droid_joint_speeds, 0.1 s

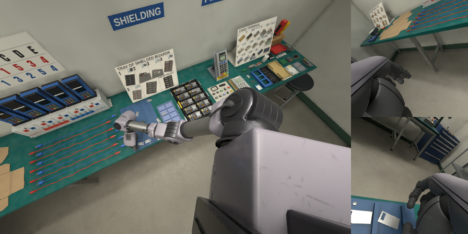R joints 26 1 56 37 -90 -103, 480 -178 31, 0 0 -100, -18 98 0, 13, tips 16 27 108, 23 66 110, 5 43 74, -11 40 66, -27 38 59. L joints -43 43 134 9 -52 37, 299 359 194, 0 0 -100, -100 0 0, 96, tips 15 12 123, 26 -105 124, 5 -106 125, -16 -106 122, -40 -102 103. Torso joints 614. Base. Head -76 66. Camera 174 -58 900, 10 -40 -91, -97 -24 0

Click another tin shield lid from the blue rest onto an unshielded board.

[0.02, 0.03, -0.20, 0.02, 0.14, -0.12, 0.87, 0.000, 0.000, 0.000, 0.000, 0.000, 0.000, 0.000, 0.000, 0.000, 0.000, 0.000, 0.000, 0.000, 0.000, 0.000, 0.00, -0.01, 0.00, 0.00, 0.00, -0.01, 0.00, 0.000, 0.000, 0.000, 0.000, 0.000, 0.000, 0.000, 0.000, 0.000, 0.000, 0.000, 0.000, 0.000, 0.000, 0.000, 0.000, 0.000, 0.000, 0.00, 0.00, 0.00]
